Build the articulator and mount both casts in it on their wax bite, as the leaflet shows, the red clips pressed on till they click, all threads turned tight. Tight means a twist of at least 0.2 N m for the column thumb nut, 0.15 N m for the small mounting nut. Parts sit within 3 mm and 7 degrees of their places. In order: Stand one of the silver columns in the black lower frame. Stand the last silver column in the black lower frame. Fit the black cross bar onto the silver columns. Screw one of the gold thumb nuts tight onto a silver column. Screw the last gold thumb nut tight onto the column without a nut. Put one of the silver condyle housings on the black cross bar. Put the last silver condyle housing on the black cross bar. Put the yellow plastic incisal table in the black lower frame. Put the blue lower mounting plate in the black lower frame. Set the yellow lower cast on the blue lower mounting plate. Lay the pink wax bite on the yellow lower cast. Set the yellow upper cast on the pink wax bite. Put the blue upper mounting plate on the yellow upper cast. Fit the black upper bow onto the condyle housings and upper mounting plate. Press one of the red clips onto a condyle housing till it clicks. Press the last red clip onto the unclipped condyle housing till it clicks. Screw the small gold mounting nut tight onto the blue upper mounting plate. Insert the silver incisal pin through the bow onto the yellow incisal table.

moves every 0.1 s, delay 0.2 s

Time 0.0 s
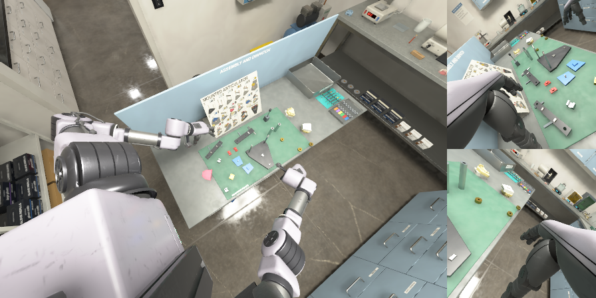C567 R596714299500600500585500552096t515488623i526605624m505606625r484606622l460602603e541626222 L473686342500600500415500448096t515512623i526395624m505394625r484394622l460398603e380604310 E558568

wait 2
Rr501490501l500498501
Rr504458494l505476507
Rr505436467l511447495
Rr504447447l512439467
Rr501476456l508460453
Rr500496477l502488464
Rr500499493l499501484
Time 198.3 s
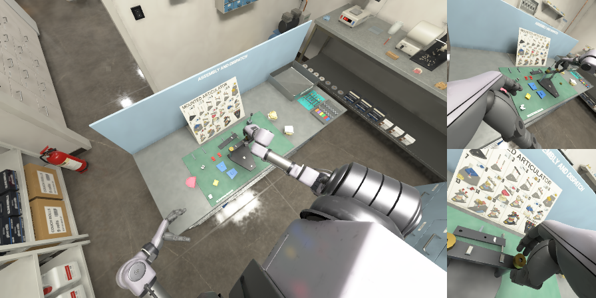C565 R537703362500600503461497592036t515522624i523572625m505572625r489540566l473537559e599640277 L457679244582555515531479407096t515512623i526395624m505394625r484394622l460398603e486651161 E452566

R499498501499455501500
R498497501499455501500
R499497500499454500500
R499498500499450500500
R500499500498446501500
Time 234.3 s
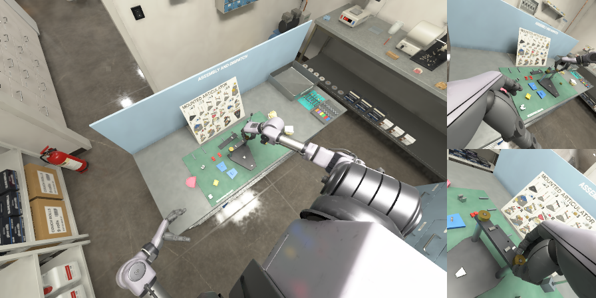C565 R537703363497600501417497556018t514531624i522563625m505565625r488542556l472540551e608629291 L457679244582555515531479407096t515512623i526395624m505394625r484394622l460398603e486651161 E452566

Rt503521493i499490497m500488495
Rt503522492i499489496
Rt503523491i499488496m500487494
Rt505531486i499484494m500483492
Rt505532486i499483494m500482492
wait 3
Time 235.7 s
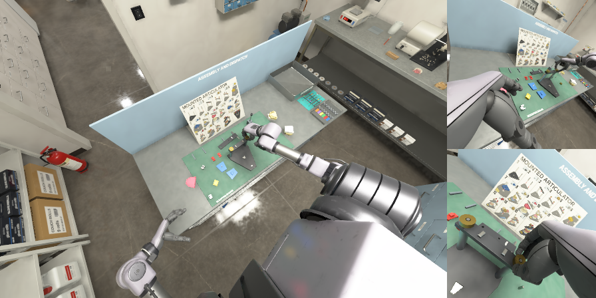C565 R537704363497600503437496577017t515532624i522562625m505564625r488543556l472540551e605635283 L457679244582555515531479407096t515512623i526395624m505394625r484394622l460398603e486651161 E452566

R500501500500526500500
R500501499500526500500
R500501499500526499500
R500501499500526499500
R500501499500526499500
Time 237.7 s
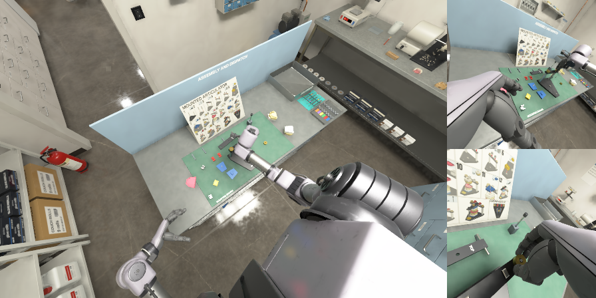C565 R536704363501600504542496591017t512532624i522562625m505565625r488543556l472540551e575650273 L457679244582555515531479407096t515512623i526395624m505394625r484394622l460398603e486651161 E452566

R500501498499516500500
R500501498499515500500
R500501498499512500500
R500501499500508500500
R500501499500504500500t512532486
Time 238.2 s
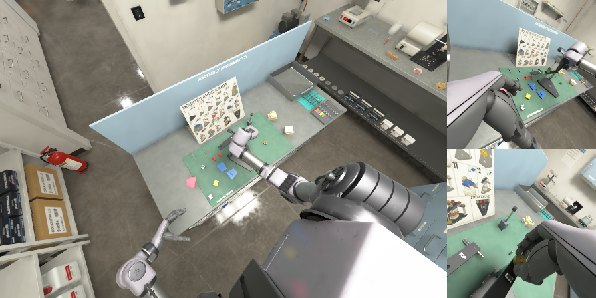C565 R536704363503600503564496577017t512532624i522562625m505566625r488543556l472540551e568650276 L457679244582555515531479407096t515512623i526395624m505394625r484394622l460398603e486651161 E452566

hold
hold
Rt509525490i499488496m500484493
Rt503509498i500496499m500494498
Rt499500500i500501500m500501500
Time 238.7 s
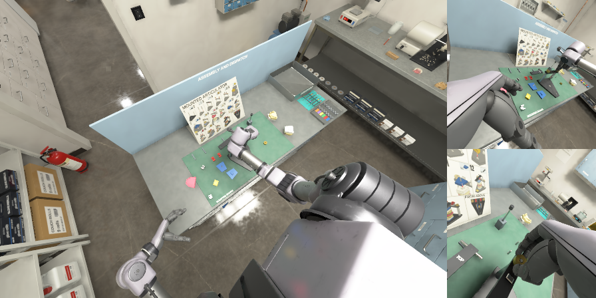C565 R536704363503600504567495574018t513531624i522562625m505566625r488543556l472540551e566650277 L457679244582555515531479407096t515512623i526395624m505394625r484394622l460398603e486651161 E452566

Rt500499500
Ri500501500
Rt501499500i500501500m500500499
Rt500497500i500503500m500502500
Rt501492500i501507500m500506500r500499503l500499502
Rt501492500i501509500m500508500r500498506l501498505
Rt502494500i501508499m500504499r500497507l501497506
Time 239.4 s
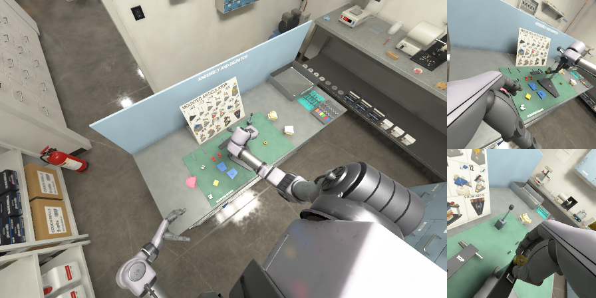C565 R536704363503600503568496573023t513529624i522565625m505569625r488543556l472540551e566650277 L457679244582555515531479407096t515512623i526395624m505394625r484394622l460398603e486651161 E452566

Ri500503500m500500499r500498506l500499505
Rt502496501i500499500m500497500r500500504l500500504
Rt502495501r500500503
hold
Rt502494501m500499500
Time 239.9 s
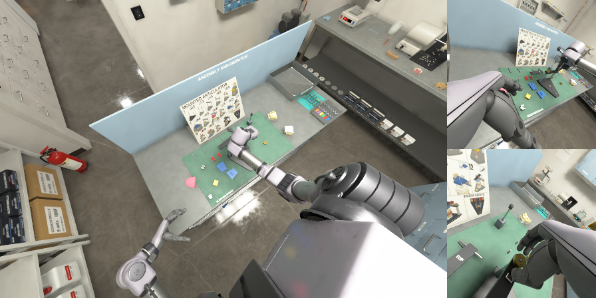C565 R537704363503600503568496573035t514524624i523574625m505574625r489540563l473537557e566650277 L457679244582555515531479407096t515512623i526395624m505394625r484394622l460398603e486651161 E452566

hold
Rt502493501
hold
R498498499t501493501
R498492499t501492501
R498482500
R499475500t500496500
R500480501t499503500
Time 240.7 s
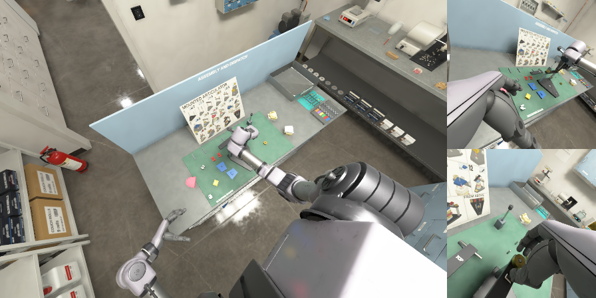C565 R536702363503600503568496573036t516521625i523572625m505572625r489540566l473538559e566650277 L457679244582555515531479407096t515512623i526395624m505394625r484394622l460398603e486651161 E452566

R501492500t499505499
hold
hold
Rt500501500
B498503507
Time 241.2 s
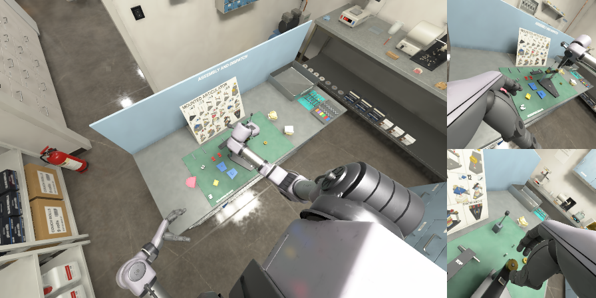C565 R536695363503600503568496573037t515520624i523572625m505572625r489540566l473538559e568650277 L457679244582555515531479407096t515512623i526395624m505394625r484394622l460398603e486651161 E452566

B494507520
B489512535
B485516549
B481519560
B478522569
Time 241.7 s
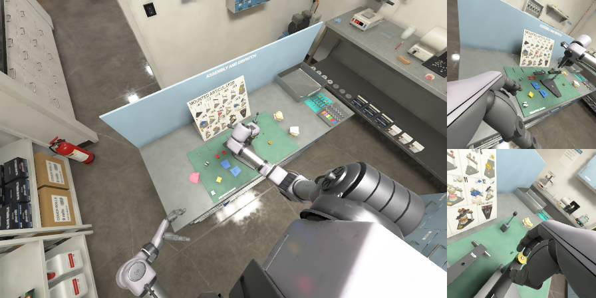C566 R535696360503600503567496574035t515522624i523572625m505572625r489540566l473538559e567651274 L457680240582555516532479408096t515512623i526395624m505394625r484394622l460398603e487652157 E452566

B476524574
B475525577
B475525577
B477523572
B480520565
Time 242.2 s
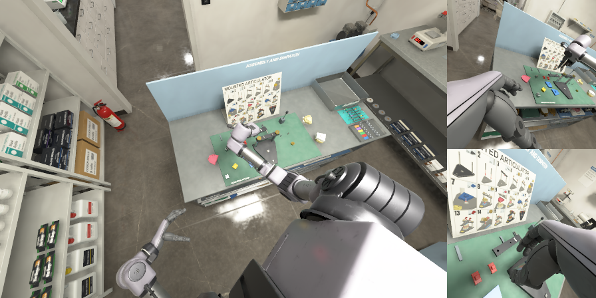C566 R536698359503600503567496574035t515522624i523572625m505572625r489540566l473538559e569652274 L459681239582555516532479408096t515512623i526395624m505394625r484394622l460398603e489654156 E452566

B482518557
B486515545
B490511532
B495505517
hold
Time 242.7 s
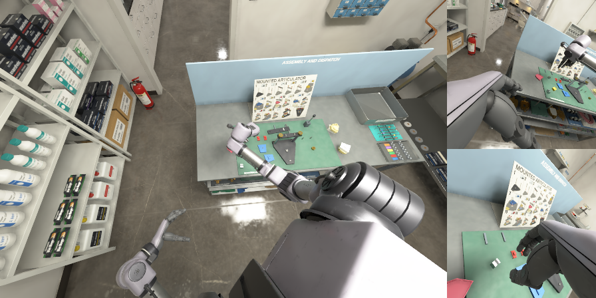C566 R531698361503600503566496575035t515522624i523572625m505572625r489540566l473538559e566653277 L455682240582555517534479408096t515512623i526395624m505394625r484394622l460398603e487654159 E452566

hold
hold
hold
hold
R500499500t500499500i500501500m500501500
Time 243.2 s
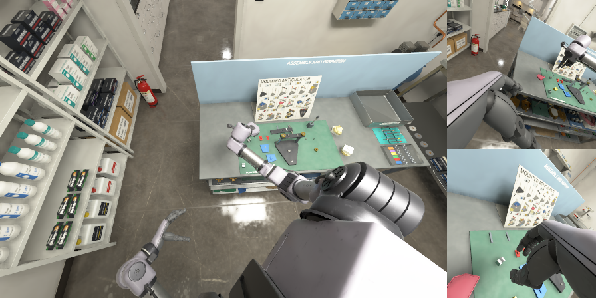C566 R538696366503600503567496574035t515522624i523572625m505572625r489540566l473538559e570651281 L460679246582555516532479408096t515512623i526395624m505394625r484394622l460398603e490652163 E452566

R500496498500499500500t500496500i500504500m500504500
R500494495500498500500t500494500i501506500m500506500
R499499487500495500500
R498509477499491500500
R497520467499485501500
R497528462499480501500t500499500
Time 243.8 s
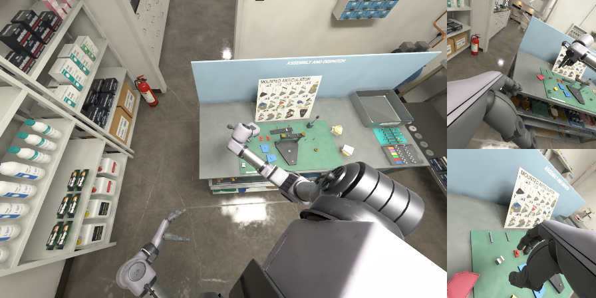C566 R537695364503600503564496576046t515517624i523577625m505577625r489540566l473538559e571651278 L460679246582555516532479408096t515512623i526395624m505394625r484394622l460398603e490652163 E452566

R498532460499476501500
R497535460499473501500
R497536461499472501500
R497537463499474501500
R498534469499480501500
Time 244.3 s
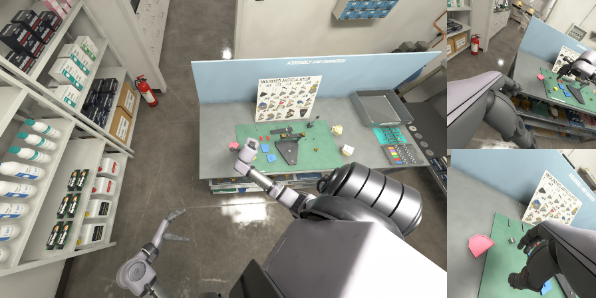C566 R536708345501600502533498594048t515516624i523578625m505578625r489540566l473538559e579651258 L460679246582555516532479408096t515512623i526395624m505394625r484394622l460398603e490652163 E452566

R499529476499485501500
R499523485499490501500
R499518493499495501500
R499512498
R500506500
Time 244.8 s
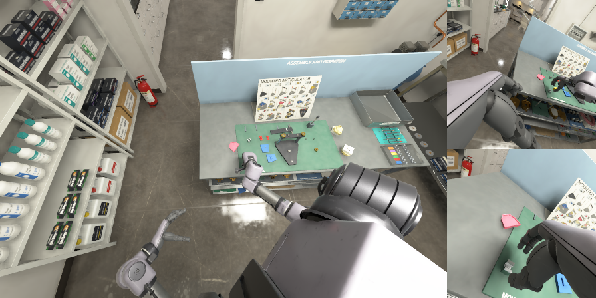C566 R535724330500600500500500600048t515515624i523578625m505578625r489540566l473538559e584649246 L460679246582555516532479408096t515512623i526395624m505394625r484394622l460398603e490652163 E452566

R501503500500500500500
hold
hold
hold
R500504500t500504500i500497500m500496500
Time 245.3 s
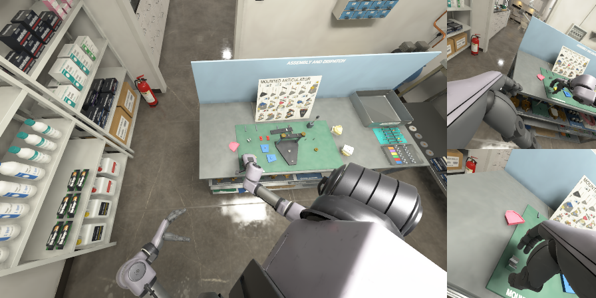C566 R535728330500600500498500600048t515515624i523578625m505578625r489540566l473538559e583649247 L460679246582555516532479408096t515512623i526395624m505394625r484394622l460398603e490652163 E452566

R499509500t500507500i499493500m500493500
R499511500500499500500t500510500i499490500m500490500
R499510500t500511500i499489500m500489500
R500508500t500510500i499490500m500495500
R500506500t500503500i500495500m500495500
Ri500499500m500496500
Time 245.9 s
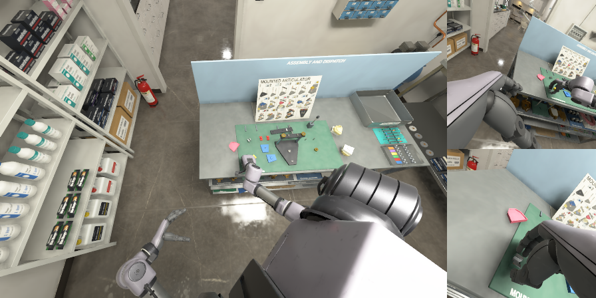C566 R534731330500600500498500600032t515523624i523570625m505570625r489540566l473538559e582649248 L460679246582555516532479408096t515512623i526395624m505394625r484394622l460398603e490652163 E452566

Rt501511497i500494498m500494498r500500499l500500499
Rt502525491i499488496m500489495r500500497l500500497
R501501500t504534486i499484494m500485493
Rt504531487m500486493r500500497
Rt504531487i499483494m500484493r500500497l500500498
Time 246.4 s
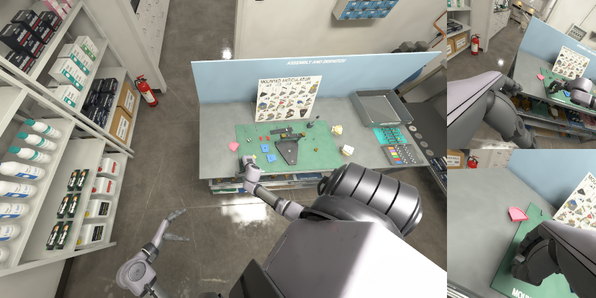C566 R534733330500600500497500600019t515529624i522564625m505564625r489540565l473538558e581650248 L460679246582555516532479408096t515512623i526395624m505394625r484394622l460398603e490652163 E452566

Rt503524491i499487496m500488495l500500498
Rt502519494i499489497m500490496r500500497l500500498
Rt502518494i499490497m500491496r500501497l500501498
Rt502517495i499491497m500492497l500501498
R500500500t502515495r500501498l500501498
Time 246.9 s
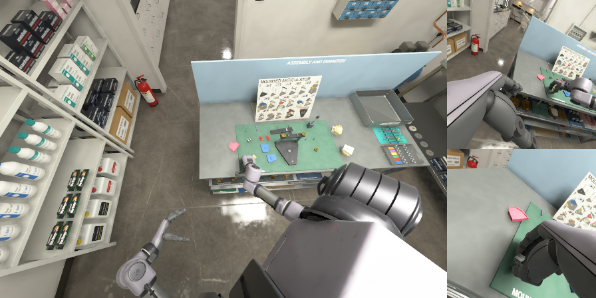C566 R535733330500600500497500600018t515530624i522563625m505563625r489540560l473538555e582650248 L460679246582555516532479408096t515512623i526395624m505394625r484394622l460398603e490652163 E452566

R500497500t502515496i499492498r500501498l500501498
R500491499m500493497
R500480500t502517495m500492497r500501499l500501499
R500470500
R499458501
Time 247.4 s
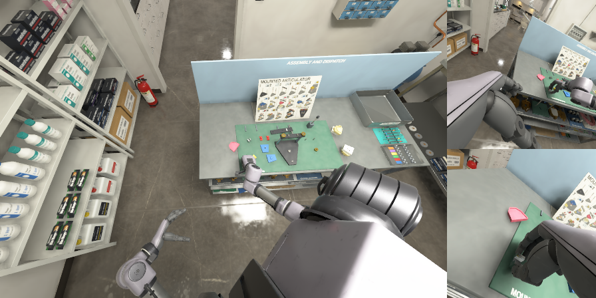C566 R535732330500600500498500600019t515529624i522563625m505563625r488541556l472539552e582649248 L460679246582555516532479408096t515512623i526395624m505394625r484394622l460398603e490652163 E452566

R500451500
R500445500t503519494i499490497m500491497r500501500
R500446500t503521493i499489496m500490496
R500459500t503522492i499488496
R500473500t503521493
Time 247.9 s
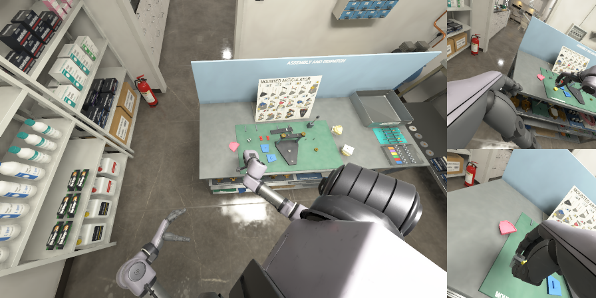C566 R535710330500600500498500600019t515530624i522563625m505563625r488542556l472540551e587647243 L460679246582555516532479408096t515512623i526395624m505394625r484394622l460398603e490652163 E452566

R500483500i499489497
R499488500
R499493501
Rt502514496i499492498m500494498r500500499
Rt501513496
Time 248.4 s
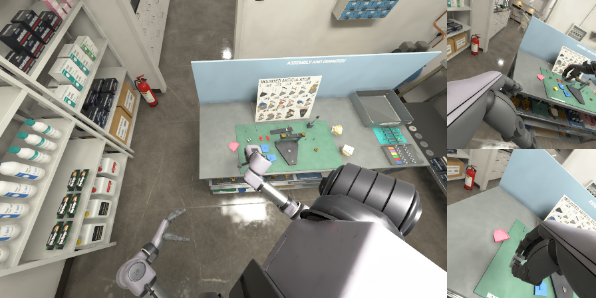C566 R535696330500600500497500600019t515530624i522563625m505563625r488543556l472540551e589646243 L460679246582555516532479408096t515512623i526395624m505394625r484394622l460398603e490652163 E452566

hold
Ri499493497
Rt502512497 B498495502
B494487505
Rt502514496i499492498 B488478509
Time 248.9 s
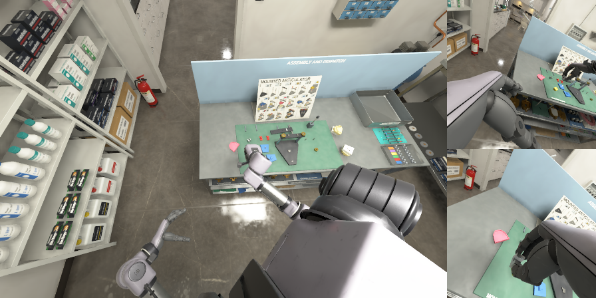C566 R534695330500600500497500600019t515529624i522563626m505564625r488543555l472540551e588646243 L460679246582555516532479408096t515512623i526395624m505394625r484394622l460398603e490652163 E452566

Rt502517495m500493497 B483469513
Ri499491498 B479460518
Rt501518495m500492497 B477453521
Rt501517495 B474447523
B471443524
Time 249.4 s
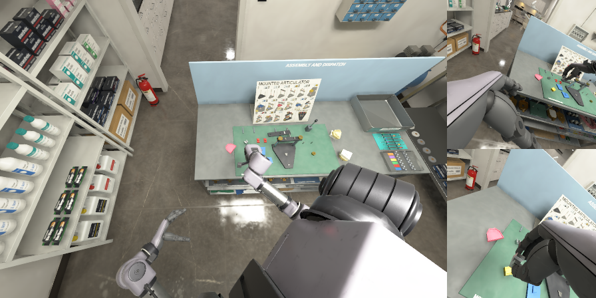C566 R529698328500600500497500600019t515529624i522563625m505563625r488543555l472540551e585650243 L454683244582555516532479408096t515512623i526395624m505394625r484394622l460398603e487655162 E452566

Rt502515495m500493497 B469440526
B468437528
Rt502514496i499492497 B469436528
Ri499492498 B469436528
B470440526
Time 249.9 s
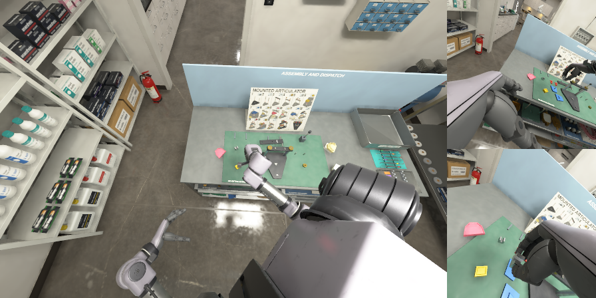C566 R538695327500600500497500600019t515529624i522563625m505563625r488543555l472540551e592647240 L463680242582555516532479408096t515512623i526395624m505394625r484394622l460398603e494652160 E452566

R499500499t502516496 B471443524
B473447523
B477454520
Rt501514496 B480461517
B484469514
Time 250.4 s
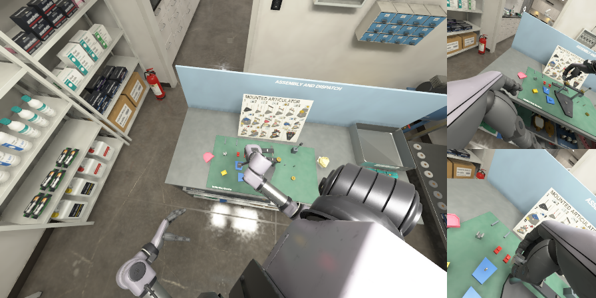C566 R538695326500600500496500600019t515529624i522563626m505563625r488543555l472540551e592647239 L464680241582555517533479408096t515512623i526395624m505394625r484394622l460398603e494652159 E452566

Rt501512497i499493498m500494498 B488478510
Rm500495498 B493487506
Rt502511497
Ri500494498
hold
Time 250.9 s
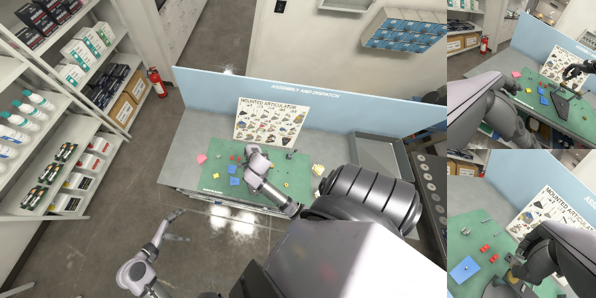C566 R538693323500600500497500600019t515529624i522563626m505563625r488543555l472540551e592645236 L464678239582555516532479408096t515512623i526395624m505394625r484394622l460398603e494650157 E452566

Rt501511497
Rt501512497i500493498
Rt501513496m500494498
hold
hold
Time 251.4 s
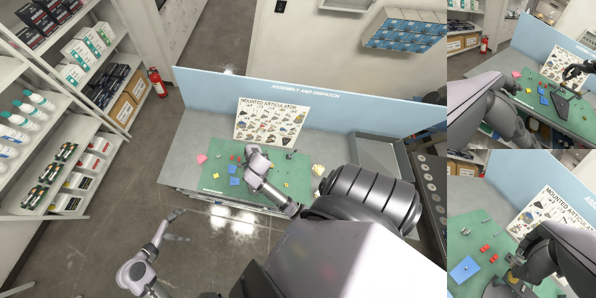C566 R538693323500600500497500600019t515529624i522563625m505563625r488543555l472540551e592645236 L463678239582555516532479408096t515512623i526395624m505394625r484394622l460398603e493650157 E452566

R501495500500501500500
R504489498500502500500
R514488494500505500500t501514496i499492497
R524492490500509500500
R529505488500511500500
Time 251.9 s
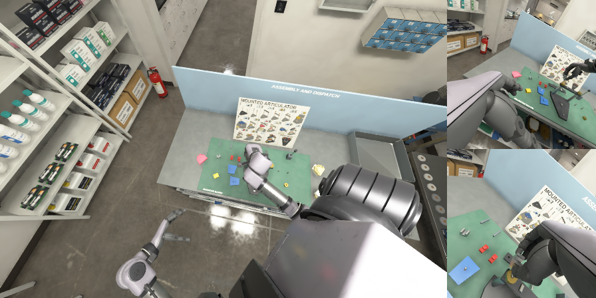C566 R538692323500600500498500600019t515529624i522563625m505563625r488543555l472540551e592645236 L463678239582555516532479408096t515512623i526395624m505394625r484394622l460398603e493650157 E452566

R527517489500511500500t502515496m500493497
R518522492500509499500t502516496i499491498m500492497
R508520496500505499500t502516495
R501513499500502500500
R500508500
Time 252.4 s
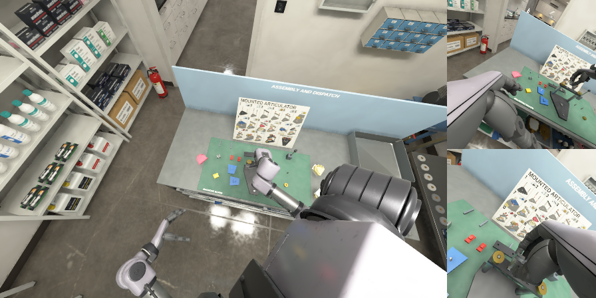C566 R550693318500600500514500599019t515529624i522563625m505563625r488543555l472540551e601640232 L463678239582555516532479408096t515512623i526395624m505394625r484394622l460398603e493650157 E452566

Rt502515496i499492497m500493497
Rt502514496
Rt502513497m500494498
hold
Rt502515496m500493498
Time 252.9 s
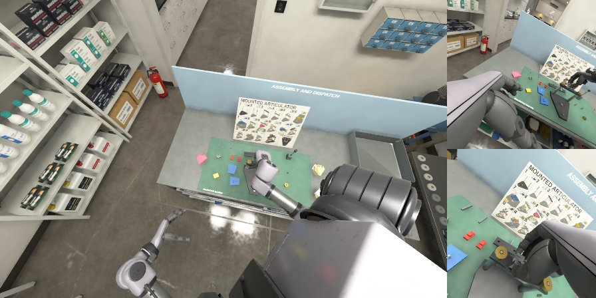C566 R551699317500600500517500598019t515529624i522563625m505563625r488543555l472540551e600640232 L463678239582555516532479408096t515512623i526395624m505394625r484394622l460398603e493650157 E452566

R500500502501502500500
R501500503501503501500
R500501502501503501500
R501503500
R500504500t502514496i500493498m500494497
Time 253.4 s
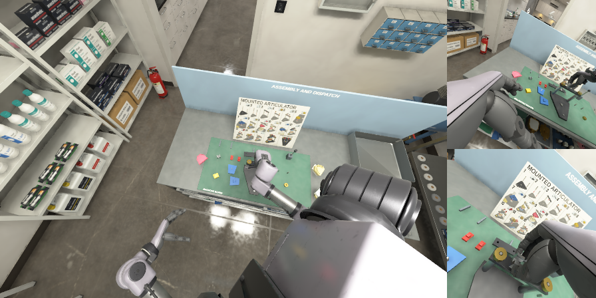C566 R551699318499600501519499598019t515529624i522563625m505563626r488543555l472540551e600640232 L463678239582555516532479408096t515512623i526395624m505394625r484394622l460398603e493650157 E452566

R500504500
R500504500
R500504500
R500503500
R500503500
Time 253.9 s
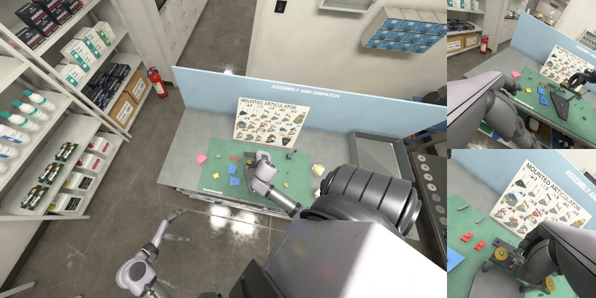C566 R551700318499600501521499598019t515529624i522563625m505563625r488543555l472540551e600641232 L463678239582555516532479408096t515512623i526395624m505394625r484394622l460398603e493650157 E452566

hold
R500502500
hold
hold
R500500500t501511497i500494498m500495498
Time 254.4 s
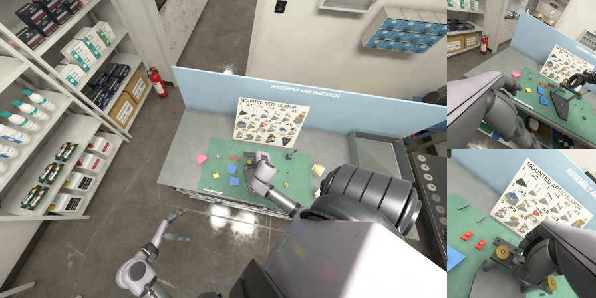C566 R551702318499600501521499598019t515529624i522563625m505563625r488543555l472540551e599641232 L463678239582555516532479408096t515512623i526395624m505394625r484394622l460398603e493650157 E452566

Rt500504499i500498499m500498499
Rt500499500i500501500m500501500
hold
Rt500499500i500501500m500501500
Rt500499500i500501500m500501500
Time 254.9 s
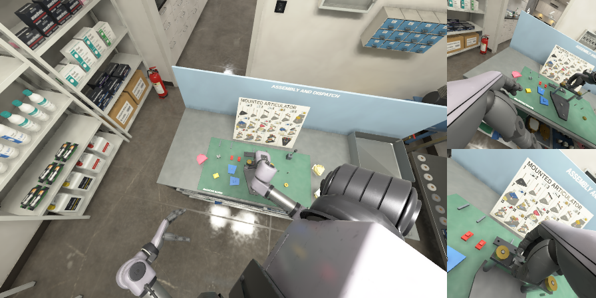C566 R551702318499600501521499598021t515528624i522564625m505564625r488543555l472540551e599641232 L463678239582555516532479408096t515512623i526395624m505394625r484394622l460398603e493650157 E452566

Rt500497500i500503500m500503500
Rt500494500i501506500m500506500r500499503l500499502
Rt500495500r500499505l500498505
Rt500498500m500504500r500500506l501498506
Rr500499505l500499505
Rr500499505l500500504
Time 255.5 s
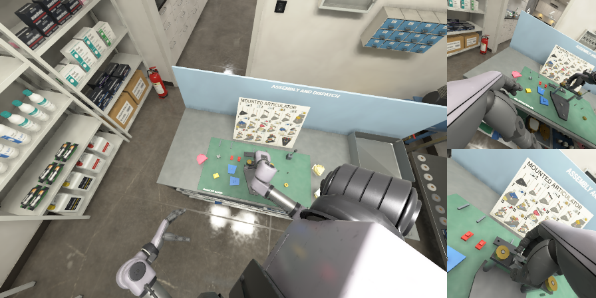C566 R551702318499600501521499598031t515523624i522569625m505569625r488542557l472539552e599641232 L463678239582555516532479408096t515512623i526395624m505394625r484394622l460398603e493650157 E452566

Rr500498504l500500502
Rr500499503
hold
Rr500500501
hold
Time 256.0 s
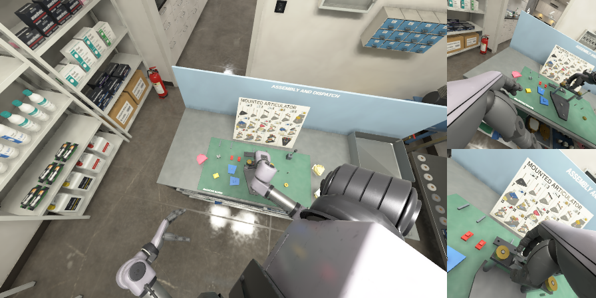C566 R551702318499600501521499598034t515522624i523571625m505571625r489540566l473538559e599641232 L463678239582555516532479408096t515512623i526395624m505394625r484394622l460398603e493650157 E452566

hold
R499495500500499500500t500497500i500504500m500503500
R498490501500497500500t500493500i501507500m500507500
R491485504500492500500
R481483508500487500500
R468484512500479500500
R460488515499472500500
